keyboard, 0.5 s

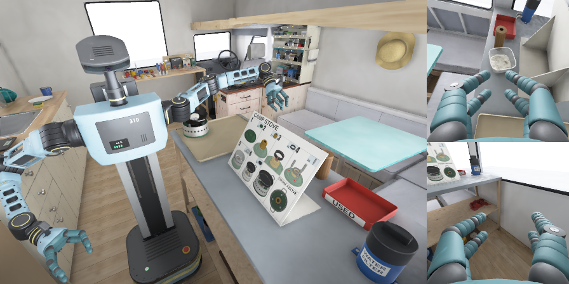R -446 587 360, 91 26 -31, -32 0 -95, 74, tips 18 -27 131, 19 63 131, -19 63 131, -19 -27 131. L 325 394 994, 29 70 -65, -85 -12 -52, 23, tips 19 19 131, 19 -20 131, -19 -20 131, -19 20 131. Base. Camera 637, -3 51 86, 100 6 0

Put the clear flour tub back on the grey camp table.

esc
